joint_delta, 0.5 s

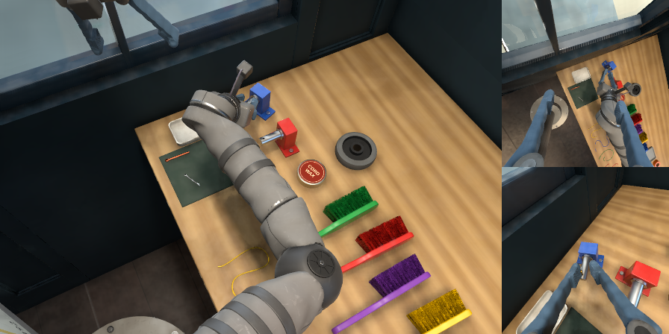R joints 71 20 -81 88 53 -79 -93, 718 -12 83, 72 13 -68, 17 -99 -1, 18. L joints 152 19 -138 100 154 -68 -81, 539 102 358, 30 -7 -95, 46 -86 21, 124. Camera 189 -341 851, 43 25 -86, 53 -84 2

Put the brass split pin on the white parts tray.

R500497498496497492503484 L500498501499501500501500
